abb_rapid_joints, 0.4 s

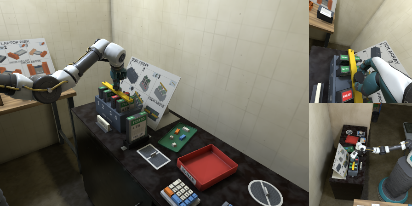R joints 56 24 57 36 -83 -34, 647 -406 196, 0 -1 -100, 92 39 0, 30, tips 14 26 124, 24 71 125, 6 71 125, -9 40 60, -21 40 54. Torso joints 381. Base. Camera -205 -880 638, 84 26 -48, 32 -94 6
MoveAbsJ [56.3,24.3,56.8,36.0,-82.9,-34.4], vmax, fine, tool0;
g_MoveTo 29.7;
Set_thumb [14.1,26.3,123.8];
Set_index [24.1,71.2,125.3];
Set_middle [5.8,70.7,125.1];
Set_ring [-9.5,40.3,60.5];
Set_little [-21.4,40.2,54.4];
Set_torso [380.5];
Set_base [0.0,0.0,0.0];

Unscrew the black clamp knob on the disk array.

MoveAbsJ [57.7,24.5,54.4,37.6,-83.6,-37.2], vmax, fine, tool0;
g_MoveTo 39.0;
Set_thumb [15.1,20.7,123.9];
Set_index [24.0,74.5,125.3];
Set_middle [5.8,75.1,124.6];
Set_ring [-9.5,40.4,61.7];
Set_little [-20.8,40.2,55.7];
Set_base [-0.1,0.0,0.0];
